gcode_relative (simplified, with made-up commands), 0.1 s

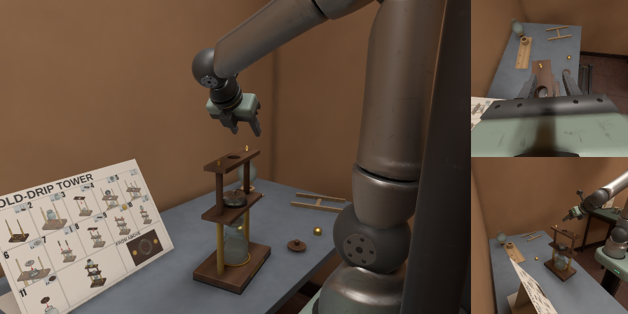R 407 -150 390, 16 -72 -68, -98 -22 -1, 52. Base. Camera -100 515 550, 61 -75 -27, -78 -63 0

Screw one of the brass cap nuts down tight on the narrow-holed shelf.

M100 (base) -1.0 -29.6 -0.1
